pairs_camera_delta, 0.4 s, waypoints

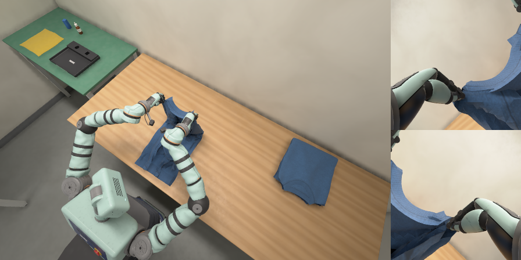R -11 -57 871, 29 -4 96, 47 -86 -18, 0, tips 11 40 104, 19 37 104, 2 46 108. L -172 -153 917, 29 -4 96, -47 86 18, 0, tips 11 -40 104, 18 -36 103, 8 -49 110. Base. Camera 1048, 1 -43 -90

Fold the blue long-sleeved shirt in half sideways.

R: position x=+15 y=-19 z=+9 rotation rx=+0.3 ry=+0.1 rz=+0.0 thumb thumb_x=+4 thumb_y=+18 thumb_z=-7 index index_x=-3 index_y=-8 index_z=-4 middle middle_x=+3 middle_y=-14 middle_z=-7 | L: position x=+15 y=-19 z=+7 rotation rx=+0.3 ry=+0.2 rz=+0.0 thumb thumb_x=+4 thumb_y=-16 thumb_z=-7 index index_x=-2 index_y=+8 index_z=-4 middle middle_x=-4 middle_y=+16 middle_z=-8 | base forward=-25 left=+0 turn_left=+0.1
